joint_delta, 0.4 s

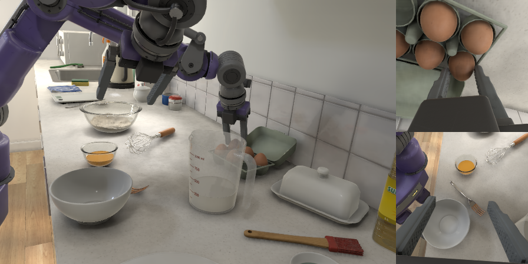R joints -14 16 90 40 105 77, 375 75 239, -48 54 -69, 82 55 -14, 80. L joints 14 31 106 -21 71 -116, 574 411 57, 13 40 -91, -95 30 0, 37. Torso joints 300. Camera 579 -457 359, -13 94 -31, 99 15 6

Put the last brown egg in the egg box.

L500505511500500500504
